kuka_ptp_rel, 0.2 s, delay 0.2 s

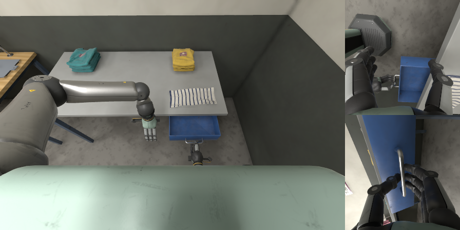R joints 15 14 -128 46 84 -43 -110, 385 -160 714, 95 -2 -31, -31 0 -95, 3, tips 0 -11 144, 23 10 147, 0 10 147, -23 11 146. L joints 72 30 -103 104 -72 -20 -18, 426 121 885, -1 0 -100, 100 0 -1, 122, tips 0 70 145, 23 -69 147, 0 -69 147, -23 -69 147. Torso joints 875. Base. Head 0 60. Camera 122 -1 1584, 49 0 -87, 0 -100 0

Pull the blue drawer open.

R: PTP_REL {A1 -1.36, A2 0.55, A3 2.76, A4 0.63, A5 -0.03, A6 2.69, A7 -1.44}
R: GRIP(0.0)
L: GRIP(122.2)
